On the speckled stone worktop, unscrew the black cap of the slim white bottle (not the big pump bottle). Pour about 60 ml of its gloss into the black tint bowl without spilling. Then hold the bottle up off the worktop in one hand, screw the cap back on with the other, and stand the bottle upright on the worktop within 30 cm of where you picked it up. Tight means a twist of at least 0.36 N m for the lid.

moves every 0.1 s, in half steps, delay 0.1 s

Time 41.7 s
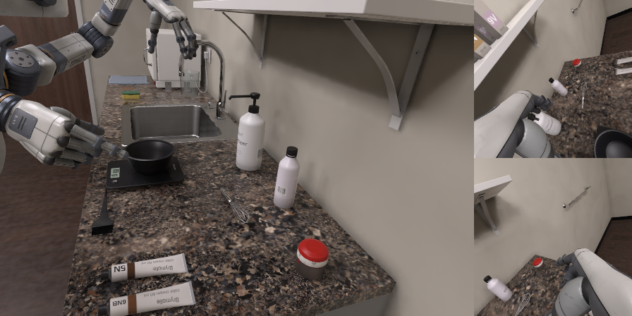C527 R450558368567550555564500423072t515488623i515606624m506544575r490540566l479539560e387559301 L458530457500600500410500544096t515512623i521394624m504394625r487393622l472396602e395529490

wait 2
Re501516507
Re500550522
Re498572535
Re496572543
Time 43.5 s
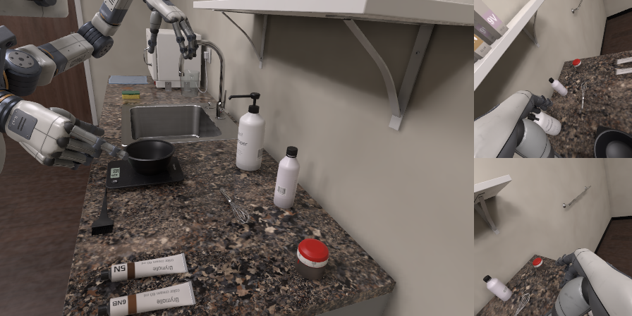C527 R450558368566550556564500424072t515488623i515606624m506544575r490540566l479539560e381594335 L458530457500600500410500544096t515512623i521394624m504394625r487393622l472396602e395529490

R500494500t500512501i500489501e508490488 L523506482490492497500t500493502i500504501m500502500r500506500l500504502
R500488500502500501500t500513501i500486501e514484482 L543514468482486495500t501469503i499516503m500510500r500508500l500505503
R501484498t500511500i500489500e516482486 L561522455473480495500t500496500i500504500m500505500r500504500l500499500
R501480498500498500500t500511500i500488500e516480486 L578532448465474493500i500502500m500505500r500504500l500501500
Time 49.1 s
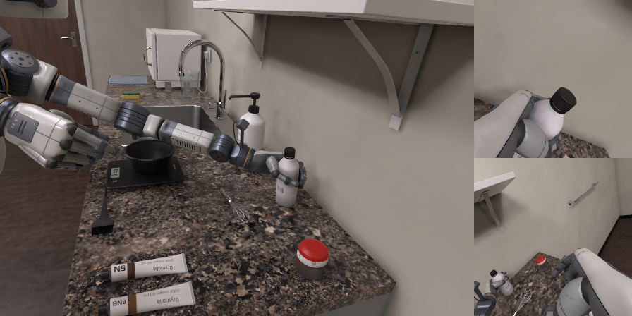C527 R451558367562550560569500428031t515515624i515578625m506544574r490540566l478539559e383586317 L548599414561536429423507437009t515463619i529444621m504435621r488431622l474420609e434574445

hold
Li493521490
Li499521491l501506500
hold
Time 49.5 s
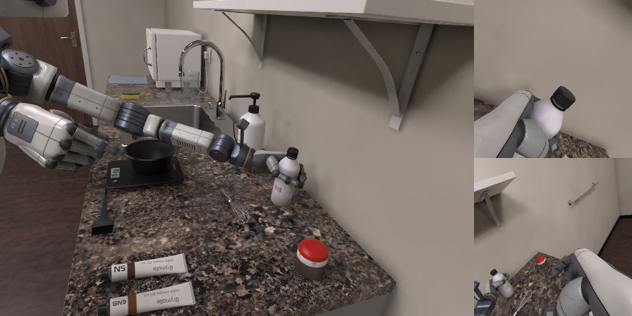C527 R451558367562550560569500428031t515515624i515578625m506544574r490540566l478539559e383586317 L548599414561536429423507437008t517462619i521443620m504435621r488431622l473427609e434574445

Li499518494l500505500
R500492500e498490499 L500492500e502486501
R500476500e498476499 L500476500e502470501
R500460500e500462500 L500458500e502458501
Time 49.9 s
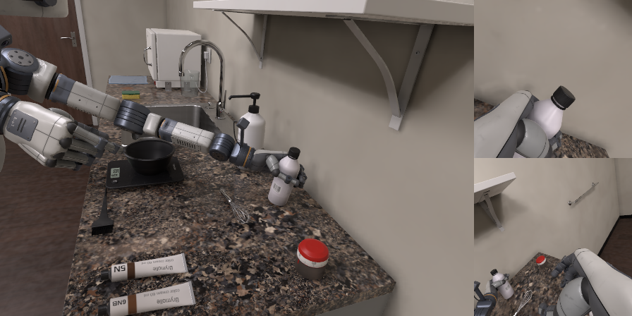C527 R451556367562550560569500428031t515515624i515578625m506544574r490540566l478539559e383583317 L548596414561536429423507437009t517462619i517442621m504435621r488431622l473431609e434571446

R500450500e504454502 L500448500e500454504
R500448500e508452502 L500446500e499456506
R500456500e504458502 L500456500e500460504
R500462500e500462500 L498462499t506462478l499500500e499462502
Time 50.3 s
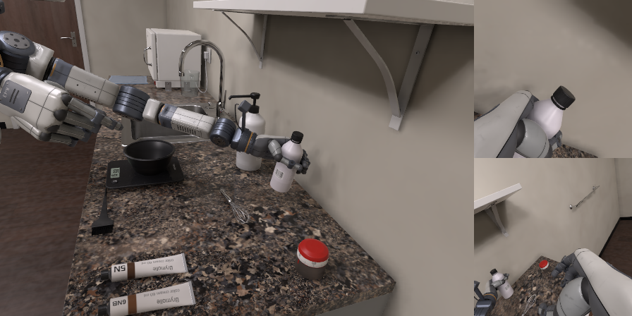C527 R451545367562550560569500428031t515515624i515578625m506544574r490540566l478539559e384573317 L548585414561536429423507437009t517462619i517442621m504435621r488431622l473431609e434561446

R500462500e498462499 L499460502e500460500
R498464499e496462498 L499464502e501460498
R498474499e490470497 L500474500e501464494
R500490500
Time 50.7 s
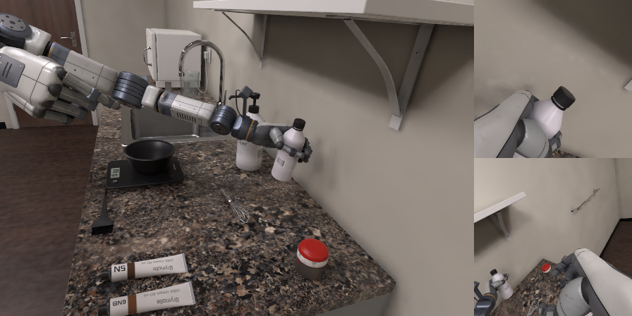C527 R451537367562550560569500428031t515515624i515578625m506544574r490540566l478539559e383565317 L548578415561536429423507437009t516462619i517442621m504435621r488431622l472430609e434553446

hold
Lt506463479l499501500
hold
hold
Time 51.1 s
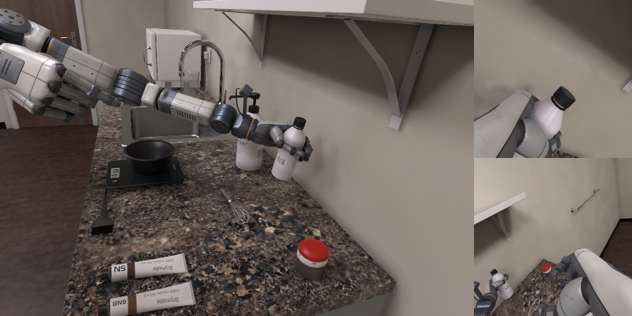C527 R451537367562550560569500428031t515515624i515578625m506544574r490540566l478539559e383565317 L548578415561536429423507437009t516462619i517442621m504435621r488431622l472430609e434552445

L490498493500502500500l499500500
L478498486500504500500
L459498479498506499500
L442494468496508498500
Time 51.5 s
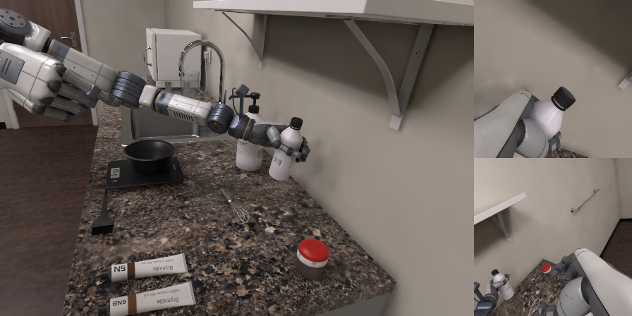C527 R451537367562550560569500428031t515515624i515578625m506544574r490540566l478539559e383565317 L543578412559535427421507439009t515462619i517442621m504435622r488431622l471429609e430557449

L428492461496512498500
L419492456496514498500t506463480
L415494452495514497500
L411494450496514495500
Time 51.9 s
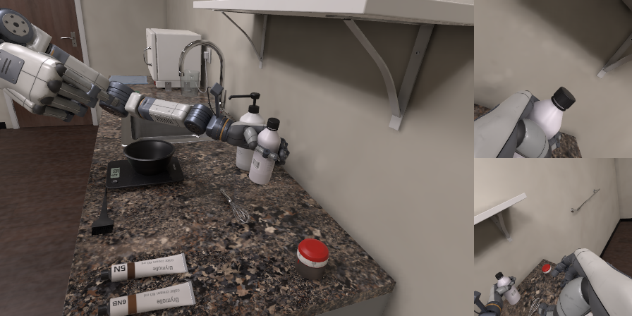C527 R451537367562550560569500428031t515515624i515578625m506544574r490540566l478539559e383565317 L528576404554532422417506444009t514462619i517442621m504435622r488431622l471429609e422564456

L414494449497516496500
L416494450496516498500
L416494450495514497500
L412494448495514497500
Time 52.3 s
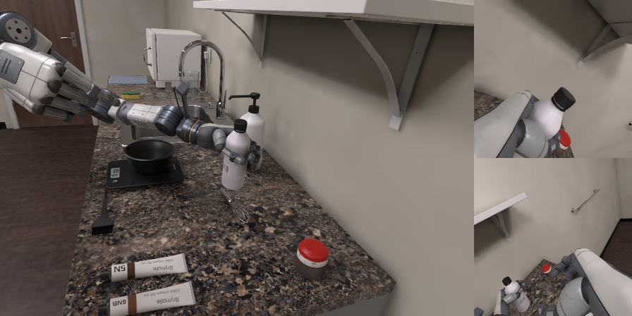C527 R451537367562550560569500428031t515515624i515578625m506544574r490540566l478539559e383565317 L508575394547529416412507453009t514462619i517442621m504435622r488431622l471429609e411571460

L411494450495516497500e457518509
L413496451495516497500e458514508
R499502502500498500500e497496492 L415496452496514498500e459516501
R499508502500494500500e493496483 L413496451496514498500e458518499
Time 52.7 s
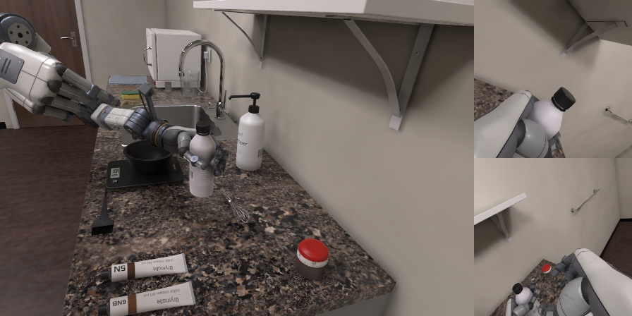C527 R451537368562550560570500428031t515515624i515578625m506544574r490540566l478539559e383565317 L489573383539524411408507462009t514462619i517442621m504435622r488431622l471429609e400576461

R501516503500490500500e488498476 L413494451495516497500
R502522505500486500500e480502474 L415494452495516497500
R501526507500482500500e474508476 L416496453496514498500
R501530507500480500500 L422496455496512498500
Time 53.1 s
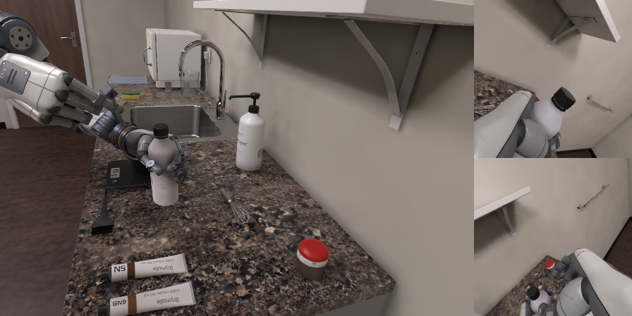C527 R451542369555550567577500436031t515515624i515578625m506544574r490540566l478539559e378565311 L467572371529520406404508472009t514462619i517442621m504435621r488431622l471429609e388581459

R503530508500478500500 L432496461496512498500t506464481i503520493l499501500
R503528508500480500500 L448496471499510497500
R501526507500484500500 L464498479499506497500
R499520506500486500500 L477498488498504499500
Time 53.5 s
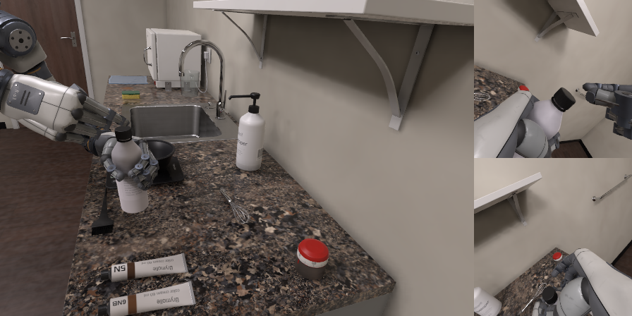C527 R451548371545550573585501447031t515515624i515578625m506544574r490540566l478539559e374567309 L456571365523518404403509478009t513463619i517442621m504435622r488431622l470429609e382583457

R501512503501490498500 L489498495
R502508501
R501504503500498500500
hold
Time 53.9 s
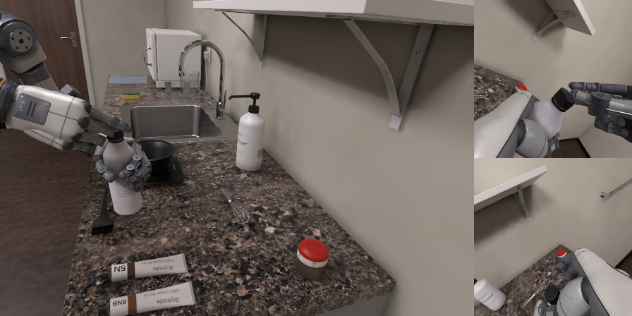C527 R451551372541550576588500453031t515515624i515578625m506544574r490540566l478539559e371568307 L453571364522517404403509479009t513462619i517442621m504435622r488431622l470429609e380583456

hold
hold
R497508501t500506500i500495500
R496518503
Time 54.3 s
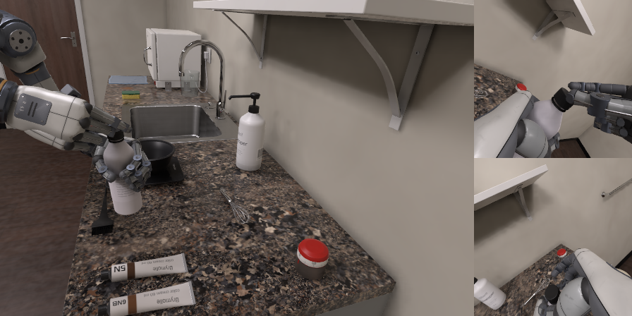C527 R451551372541550576588500453030t515515624i515578625m506544574r490540566l478539559e372568307 L453571364522517404403509479009t513462619i517442621m504435622r488431622l470429609e380583456

R499524511
R504526518t500504500i500496500
R506520519t500504500i500496500
R507510513i500496500
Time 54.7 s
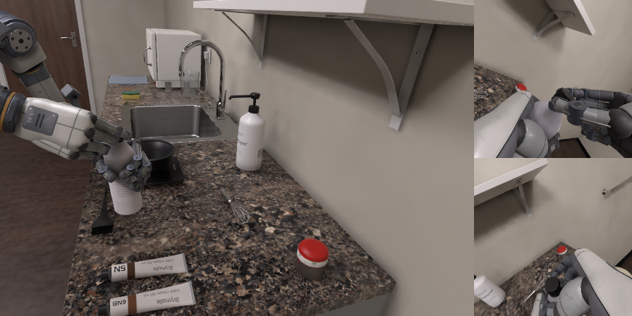C527 R451556375541550576588500453020t515522624i515572625m506544574r490540566l478539559e370571310 L454571364522517404403509479009t513462619i517442621m504435622r488431622l470429609e380583456

R504506505t500504500i500496500
Rt500504500i500496500
Rt500504500i500496500
Rt500504500i500496500
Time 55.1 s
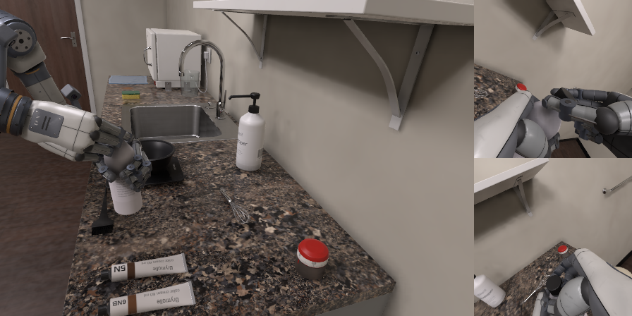C527 R452557376541550576588500453014t515526624i515568625m506543574r490540566l478539559e370572310 L454571364522517404403509479009t513462619i517442621m504435622r488431622l470429609e380583456

Rt500504500i500496500
Rt500504500i500496500
Rt500504500i500495500
Rt500504500i499500500
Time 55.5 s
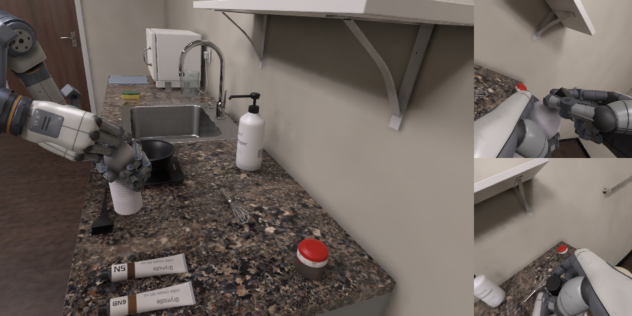C527 R452557376541550576588500453008t515531624i515564626m506544574r490540566l478539559e370572310 L454571364522517404403509479009t513462619i517442621m504435622r488431622l470429609e380583456

R499500502t500504500i500501500
Rt500504500
R500500500500496500500t502521492i504476491m500500499r500500499l501500499 L500500500502504501500t508463480l499501500
R500500500500492500500t506540477i509456475m500500497r500500497l501500497 L498500499502508501500
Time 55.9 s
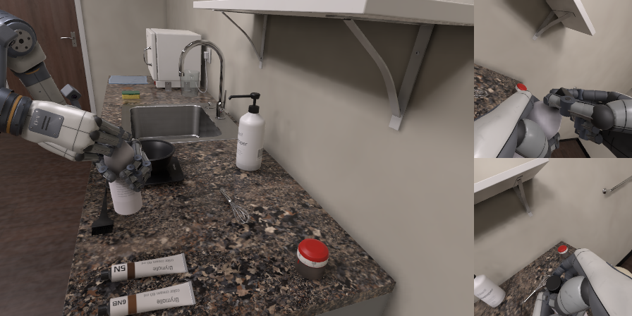C527 R451557376541550577588500453004t515535625i515564626m506544574r490540566l478539559e370572310 L453571364522517404403509479009t513462619i517442621m504435622r488431622l470429609e380583456

R500500500500486500500t507546469i511452467m500500497 L498500499500516500500
R498500499500478500500t507548464i512453463m500500497r500500497 L498500499500524500500
R498498499500470500500t506547463i512453461m500500498r500500497l500500498e501468462 L498500499502530501500
R499498497499468502500t505545465i511454464m500500498l500500498 L497502501502532501500
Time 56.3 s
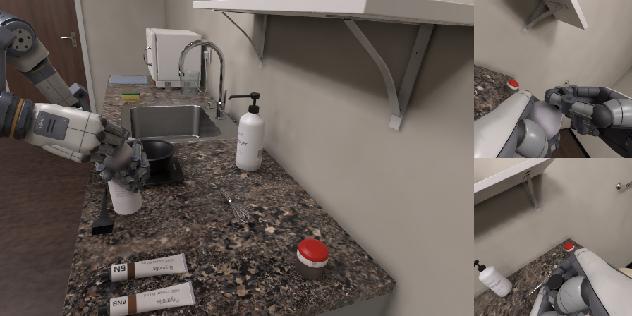C527 R451557376530550581594500465000t519541622i517556622m506546566r490540563l479539556e370569307 L452570363508517402401509494009t513462619i517442621m504435622r488431622l469429609e386579463

R499496497497468501500i510456466r500500497l500501498 L498502504500534500500
R498496499500466500500t503542467i511455465m500498500r500500497l501501498 L496502503500536500500
R498496499500464500500 L496502503502536501500
R497494501500464500500t500541468m500499501r500501497l500501498 L498502504502536501500t506461477i503523490l503499500
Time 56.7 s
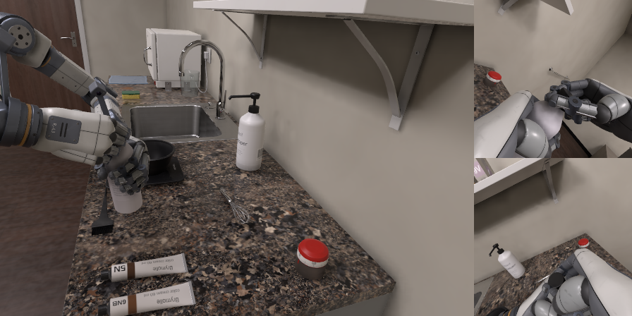C527 R451558376510550586599501488000t523544620i517556622m506546561r491540559l479540554e371562301 L449570363483517403402510518009t514462619i517442621m504435622r488431622l469429609e401566473

R496494503502464501500 L498502504500538500500
R498494504502464501500 L497502505500538500500
R498494504500462500500t498541469i510457467r499501499l500501499 L496502507502536501500t506463479i500518494l499503500
R495496504500460500500 L495502506500538500500i500517495l498505500
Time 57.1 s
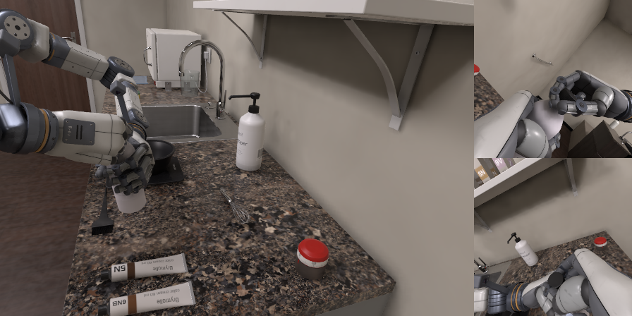C527 R450557375490550586599500512000t524544620i517555621m506545558r491541557l479541552e375558300 L448570363460517410410509542008t514462619i520444620m504435621r488431622l472428609e415551475

R495496504501462503500 L495504504501540498500t506461477i501520492l501503500
R496494503501462503500t498541468r500501499 L497504505501540498500t507462479i503521492l499498500
R498496504501464503500 L498500504501538498500i500520493
R499498502501466503500 L496500503501536498500i498517495l498502500
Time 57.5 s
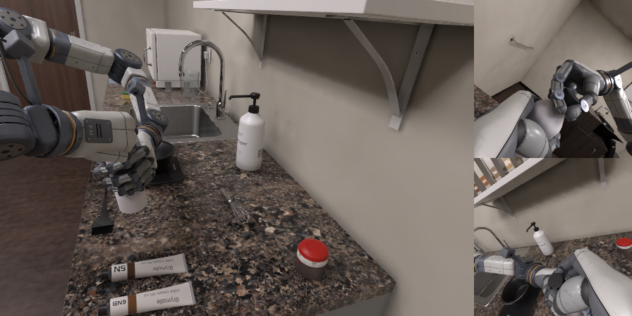C527 R449557375468551580593500538000t520542621i517555622m506546560r490542556l478542551e382556305 L445571365437517424424508565008t514462619i522443621m504435622r488431622l472428609e423544471

R497498501501472503500 L498500504501530498500
R497500501503478504500 L498498504498524499500
R497500501503484504500 L501500503498516499500i497520492
R497500501502490501500t502544466 L502500501499510497500
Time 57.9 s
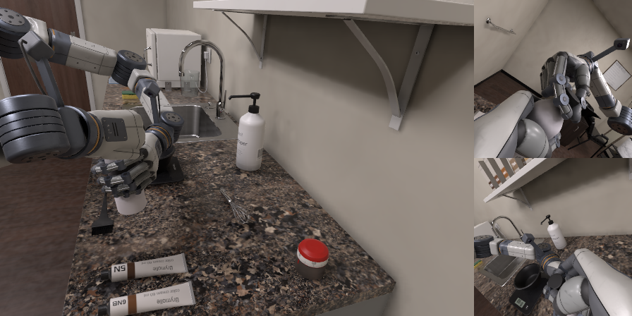C527 R449557375452551572583500556000t519542621i517554622m506546560r490543556l478542551e390551312 L443571366422517439440508579009t514462619i520441622m504435622r488431622l470428609e428544464

Lt507463479i500521492l501501500
L504500500500502500500
hold
L505502498
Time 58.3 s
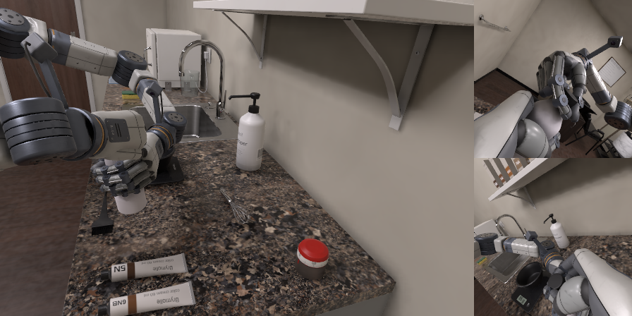C527 R449557375451551571582499557000t519542621i517554622m506546560r490543556l478542551e390550312 L443570366421517441442509581009t514462619i516442621m504435622r488431622l471429609e429544464

R500500500500500500500 Ll499501500
hold
hold
Lt507463480l499499500
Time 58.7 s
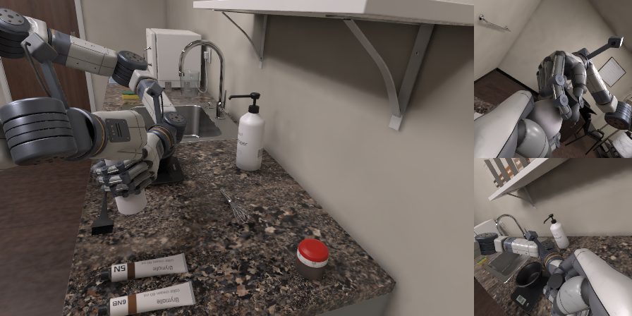C527 R449557374451551571582499557000t519542621i517554622m506546560r490543556l478542551e390550312 L444570366421517441442508581009t514462619i517442621m504435622r488431622l470430609e429544464

R500500500500500500500
hold
hold
Lt506461477i503523491l503500501
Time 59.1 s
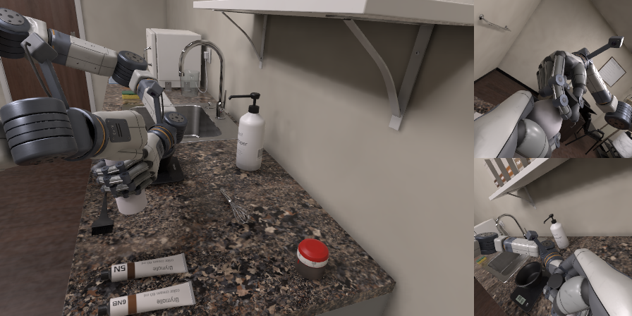C527 R449557374451551571582499557000t519542621i517554622m506546560r490543556l478542551e390550313 L444570366421517441442508581009t514462619i517442621m504435622r488431622l469429609e429544464

Rt502543468i509459468
Rt499523488i504477488m500500501 Lt507463479i502521492l500501500
Rt500499500i500500501 Li501520493l498504499
Rt500498500i500503500
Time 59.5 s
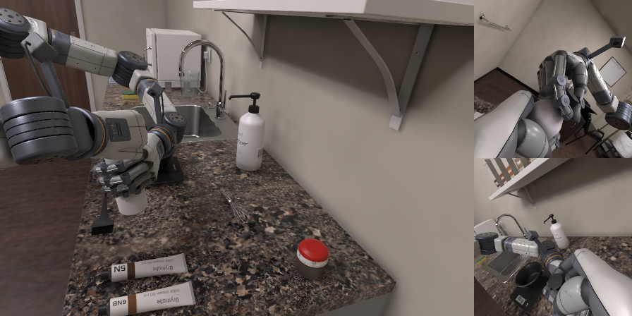C527 R449557374451552571582499557000t519540622i517554622m506546560r490543556l478542551e390550313 L444571366421517441441508581009t514462619i520442621m504435622r488431622l471428609e429544463

Rt500497500i500504500m500500501
Rt498485501i499513501m500498505r500499502l500499502 Li503521492l498499500
Rt496480502i498519502m500496507r500499504
Rt497485502i498520502m500498511r500497505l501498505
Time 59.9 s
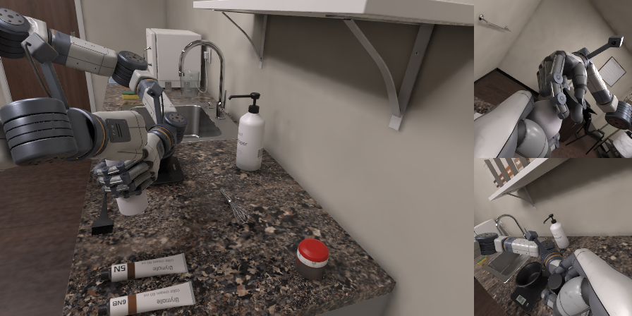C527 R449557374451551571582499557009t518531623i517564624m506545563r490542557l478541552e390550313 L444571366421518441442509581009t512462619i517442621m504435622r488431622l469429608e429544463

Rt498493501i499506501m500499508r500499506l500499504
Rm500501512l500500503
Rt499500500i500496500m500502511r500501503l500500502
Rm500502509r500500502l500500502
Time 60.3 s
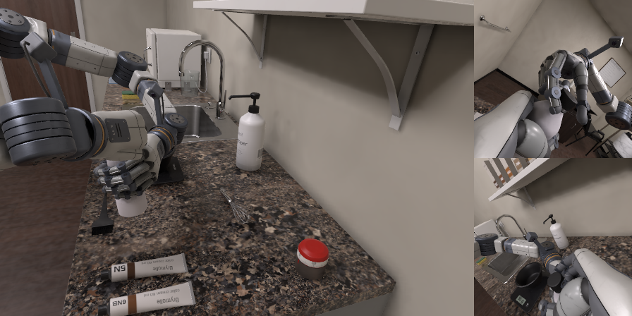C527 R449557374451551571582499557024t516519624i515575625m507542573r490540564l478540557e390550312 L444571367421517440441509580008t511462619i517442621m504435622r488431622l468427608e429544464

Rm499503507r500500502 Lt510463480l499502500
R497500505
R498494504500498504500m499502505l501499501
R503482499l501499501
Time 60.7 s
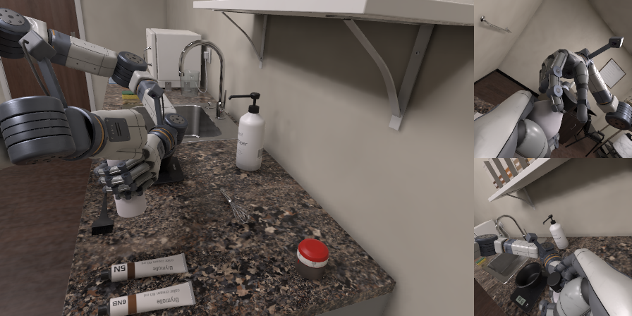C527 R450556373451550571582500557024t515520624i515574625m506544578r490540566l478540559e391549312 L444571367422517440441509580009t512462619i517442621m504435622r488431622l467427609e429545464

R510468489
R513464484m500501503
R511472483m500498499
R506484488m500498496
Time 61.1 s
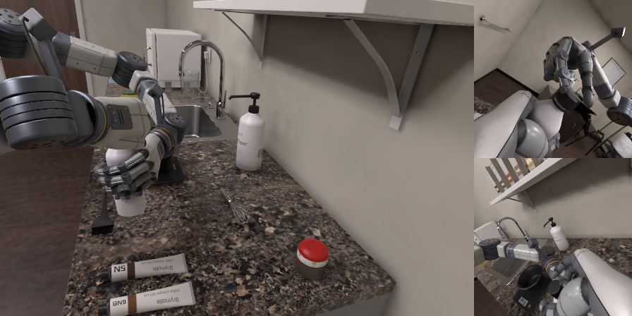C527 R452549370450550571582500558024t515520624i515574625m506544581r490540566l479539559e393544313 L444571366421517441441509580009t513462619i517442621m504435622r488431622l467428608e429544463

Rm500498496 Li503519494l499500500
hold
Rm500500498
Rm500501497 Lt508464480i496517494l500505500
